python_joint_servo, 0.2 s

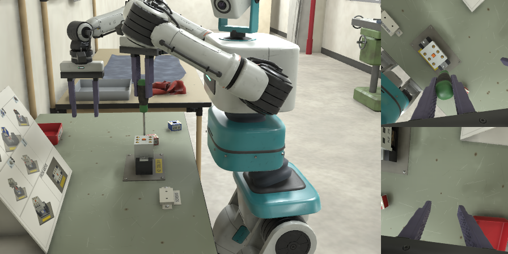R joints 122 33 -124 86 -62 79 -46, 514 -212 131, 0 0 -100, 100 -3 0, 58. L joints 117 -7 -85 83 117 -94 -31, 326 -115 218, 0 0 -100, 84 -55 0, 29. Torso joints 320. Base. Camera 332 1204 538, -11 -94 -31, -99 11 1
right.servo_j([2.136, 0.584, -2.158, 1.507, -1.083, 1.375, -0.809])
right.gripper.move(0.058)
left.servo_j([2.050, -0.120, -1.492, 1.452, 2.044, -1.639, -0.545])
left.gripper.move(0.029)
torso.move(0.320)
base.move(0.000, 0.000, 0.000)

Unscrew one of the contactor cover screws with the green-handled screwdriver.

right.servo_j([2.136, 0.584, -2.158, 1.506, -1.083, 1.376, -0.810])
left.servo_j([2.103, -0.118, -1.551, 1.452, 2.103, -1.587, -0.109])
left.gripper.move(0.019)
torso.move(0.319)
